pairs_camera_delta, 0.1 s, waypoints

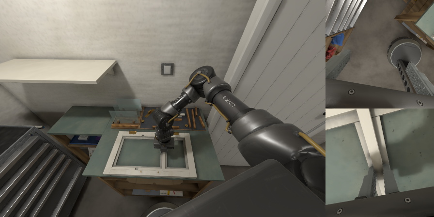R 7 262 671, 0 73 69, 100 2 -3, 15. L -592 207 243, 0 73 68, 93 -24 26, 110. Base. Head -21 43. Camera 675, 0 -73 -68

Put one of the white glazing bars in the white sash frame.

R: position x=+0 y=+1 z=+1 rotation rx=-0.3 ry=+0.3 rz=+0.2 grip=+15 | L: position x=+0 y=-1 z=+0 | base forward=+0 left=+0 turn_left=+0.0 | head pan=+0.9 tilt=+0.0
